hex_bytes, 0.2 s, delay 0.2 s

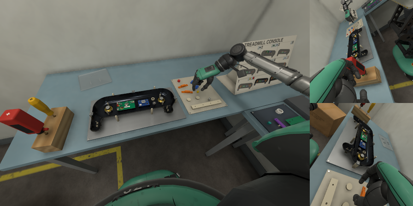R 245 417 428, 0 100 1, -100 0 1, 16, tips 15 25 124, 16 68 126, 7 44 74, -10 40 66, -21 39 60. L -522 293 96, 0 100 -1, -87 0 -49, 16, tips 17 -25 107, 17 -68 108, 6 -43 74, -10 -41 66, -21 -39 59. Base. Head -15 47. Camera 515, 2 79 62, 100 -2 0

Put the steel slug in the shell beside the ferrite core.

7E46468EE800800800D5F800800800800800800800800800800800800800800800800800800800800800D72800800800800800800800800800800800800800800800800800800800800
